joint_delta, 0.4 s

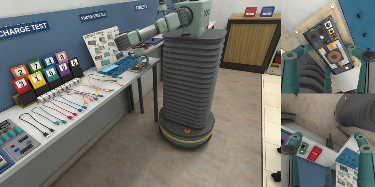R joints 103 53 -76 123 -119 133 114, 380 -246 1082, 0 0 -100, 0 100 0, 142, tips 0 -82 147, 71 41 147, -71 41 147. L joints 70 52 -89 132 -144 105 47, 354 215 825, 1 0 -100, 100 0 1, 95, tips 0 59 146, 46 -28 146, -45 -28 146. Torso joints 349. Base. Camera -327 1200 1310, 49 -68 -54, -84 -54 -8

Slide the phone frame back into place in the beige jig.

L499500499501497500501499t500496500i502501500m498501500
